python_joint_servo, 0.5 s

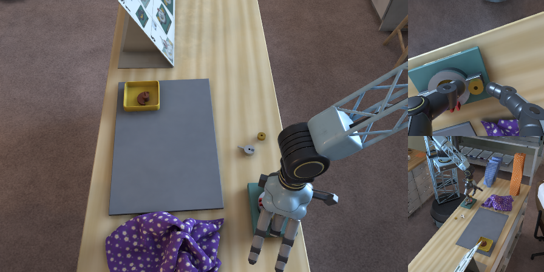R joints 33 42 47 113 -44 45 -64, 663 37 72, 0 0 -100, -26 97 0, 31, tips 0 -29 176, 30 125 157, 0 26 178, -30 125 157. Torso joints 480. Camera 583 498 952, 33 -51 -80, -83 -56 2
arm.servo_j([0.570, 0.733, 0.827, 1.965, -0.771, 0.788, -1.123])
arm.gripper.move(0.031)
arm.move_thumb(0.000, -0.029, 0.176)
arm.move_index(0.030, 0.125, 0.157)
arm.move_middle(0.000, 0.026, 0.178)
arm.move_ring(-0.030, 0.125, 0.157)
torso.move(0.480)

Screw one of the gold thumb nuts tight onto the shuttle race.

arm.servo_j([0.691, 0.844, 1.014, 1.964, -0.941, 0.903, -1.924])
arm.move_index(0.030, 0.124, 0.157)
